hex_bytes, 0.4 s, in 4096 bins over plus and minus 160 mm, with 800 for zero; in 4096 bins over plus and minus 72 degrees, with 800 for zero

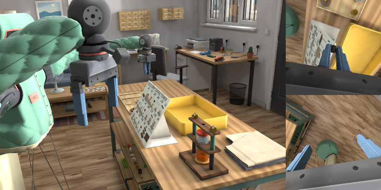R -110 222 565, 0 100 0, -45 0 -89, 110. L 10 422 1725, 0 100 1, 94 0 35, 14. Base. Camera 742, -1 32 95, 100 5 0

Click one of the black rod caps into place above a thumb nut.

8058078058008008000003238187F1800800800FF6800800800
